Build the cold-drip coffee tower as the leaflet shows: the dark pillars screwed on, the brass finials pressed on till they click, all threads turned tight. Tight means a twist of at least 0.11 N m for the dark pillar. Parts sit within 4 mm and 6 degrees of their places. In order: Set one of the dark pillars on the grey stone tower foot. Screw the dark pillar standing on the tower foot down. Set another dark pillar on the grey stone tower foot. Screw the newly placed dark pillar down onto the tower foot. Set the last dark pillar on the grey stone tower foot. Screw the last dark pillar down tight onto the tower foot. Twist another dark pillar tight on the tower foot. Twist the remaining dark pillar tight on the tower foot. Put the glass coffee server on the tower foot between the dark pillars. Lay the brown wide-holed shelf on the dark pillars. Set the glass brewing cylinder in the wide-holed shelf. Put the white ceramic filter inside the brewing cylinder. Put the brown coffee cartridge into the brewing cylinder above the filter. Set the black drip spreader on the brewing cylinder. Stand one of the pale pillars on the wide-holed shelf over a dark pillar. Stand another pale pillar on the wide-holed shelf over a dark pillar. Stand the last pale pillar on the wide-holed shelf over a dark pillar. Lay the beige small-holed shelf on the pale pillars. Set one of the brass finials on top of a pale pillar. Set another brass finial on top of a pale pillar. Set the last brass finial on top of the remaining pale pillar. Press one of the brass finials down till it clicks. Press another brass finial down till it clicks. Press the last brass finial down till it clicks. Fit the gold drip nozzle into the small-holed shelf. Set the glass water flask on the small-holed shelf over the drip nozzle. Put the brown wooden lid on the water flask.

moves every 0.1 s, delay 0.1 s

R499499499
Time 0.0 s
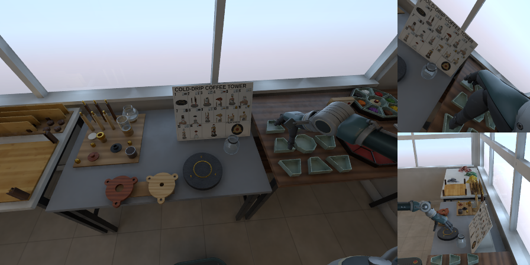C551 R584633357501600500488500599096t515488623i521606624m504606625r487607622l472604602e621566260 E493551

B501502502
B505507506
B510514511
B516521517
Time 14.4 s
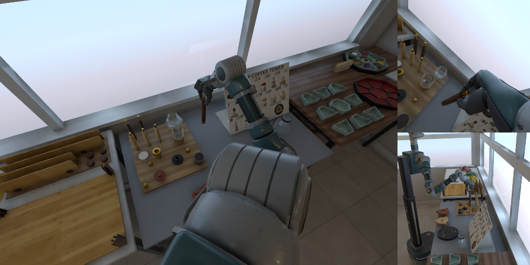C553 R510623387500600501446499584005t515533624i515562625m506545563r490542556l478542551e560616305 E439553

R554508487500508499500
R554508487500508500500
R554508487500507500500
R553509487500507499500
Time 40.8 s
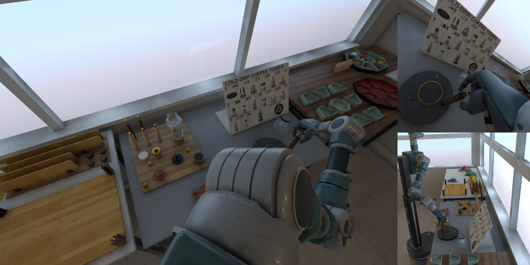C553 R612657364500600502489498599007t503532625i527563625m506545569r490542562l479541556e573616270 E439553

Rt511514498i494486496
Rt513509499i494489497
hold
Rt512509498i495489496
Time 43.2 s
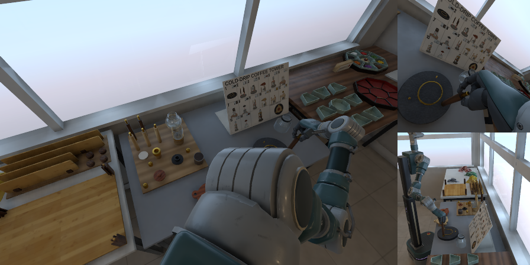C553 R611657364500600502489498599000t504538625i526557625m506545569r490542562l479541556e573616270 E439553

Rt513511496i495489495
Rt513512496i495488495
Rt513514495i495487495
Ri495487495
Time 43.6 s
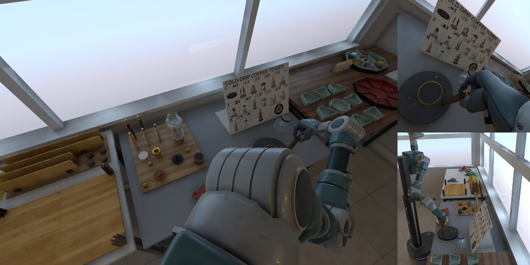C553 R612657364500600502489498599002t508535625i523560625m506545569r490542562l479541556e573616270 E439553

Rt511516494i497486495
hold
Rt503499499i499502500
Rt501496500i499505500
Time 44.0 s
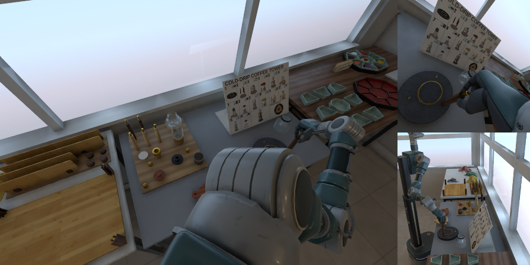C553 R612657364500600502489498599005t515533625i516562626m506545569r490542562l479541556e573616270 E439553

hold
Rt496497500i503503500
Rt490501500i509499500
Rt486505500i513496500
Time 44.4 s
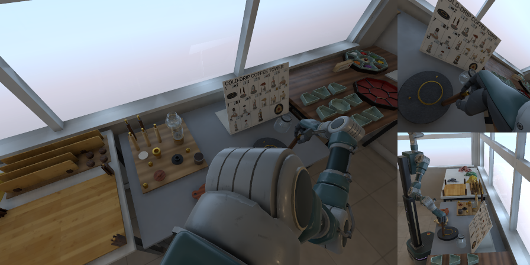C553 R611657364500600502489498599011t516529625i516566626m506545569r490542562l479541556e573616270 E439553

Rt487507500i511494500
Rt496509499i504492499
Rt506512498i497488497
Rt512515497i493485495
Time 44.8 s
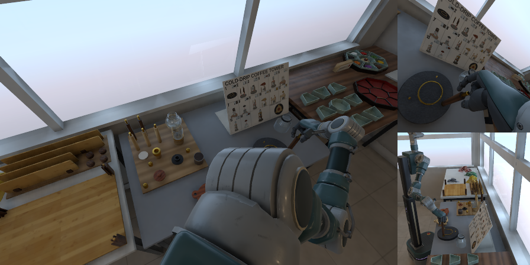C553 R611657364500600502489498599003t501535625i529561626m506545569r490542562l479541556e573616270 E439553

Rt513509499i494489497
hold
Rt512509498i495490496
Rt512511497i495489495
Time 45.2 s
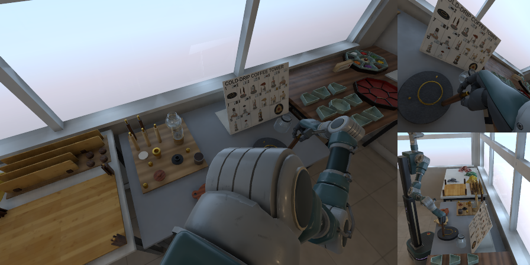C553 R612657364500600502489498599000t505537625i525558626m506545569r490542562l479541556e573616270 E439553

Rt513512496
Rt512513495i495488494
R499500499
Rt511515494
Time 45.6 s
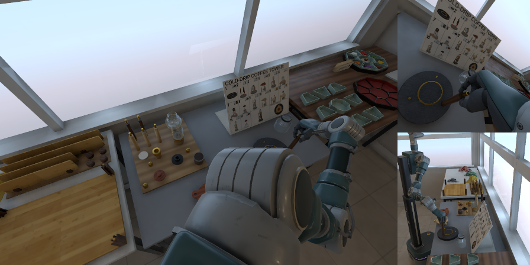C553 R612657364500600502489498599004t510534625i520561625m506545569r490542562l479541556e573616270 E439553

Ri499485495
Rt504499499i498500500
Rt503497500i499503500
Rt502495500i500505500
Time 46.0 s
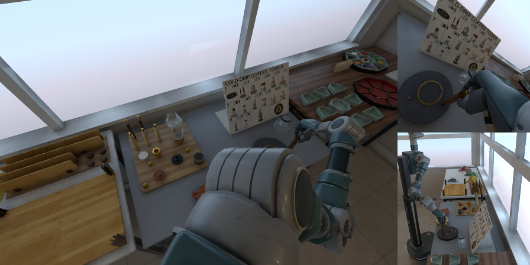C553 R612657364500600502489498599007t515532624i515563625m506545569r490542562l479541556e573616270 E439553

Rt498497500i501503500
Rt492499500i506501500
Rt486503500i511497500
Rt487507500i513494500
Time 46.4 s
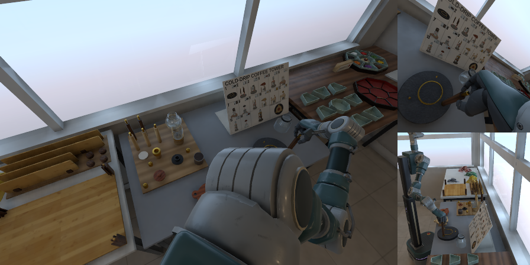C553 R612657364500600502489498599012t514529624i517567625m506545569r490542562l479541556e573616270 E439553

Rt493508500i508493500
Rt502511499i500490498
Rt510514498i494486496
Rt511514497i493485495
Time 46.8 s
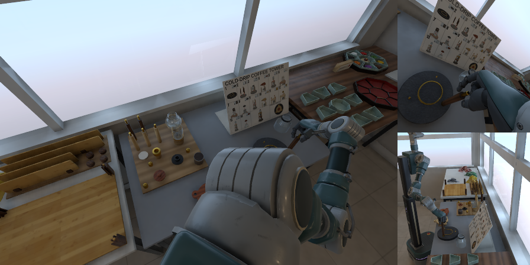C553 R612657364500600502489498599000t502537625i529559625m506545569r490542562l479541556e573616270 E439553

Rt512509499i494490497
Rt512509498i495490496
Rt513509497i495489495
Rt513511496i496489495
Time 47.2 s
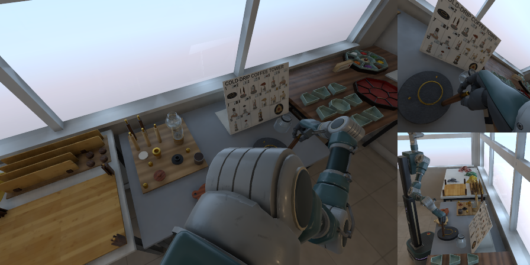C553 R612657364500600502489498599000t505537625i525559626m506545569r490542562l479541556e573616270 E439553

Rt512513495i495488494
Rt512514495i495487495
hold
Rt510516494
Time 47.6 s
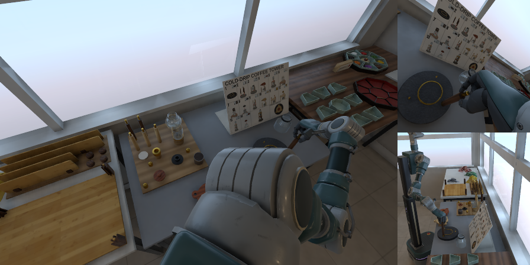C553 R612657364500600502489498599004t510534625i520561625m506545569r490542562l479541556e573616270 E439553

hold
Rt502498500i498502500
Rt501495500i498505500
hold
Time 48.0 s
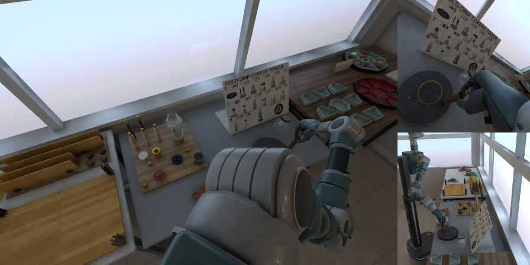C553 R612657364500600502489498599007t515532625i516563626m506545569r490542562l479541556e573616270 E439553

Rt495498500i504502500
Rt489502500i510499500
Rt486506500i513495500
Rt490507499i510493499
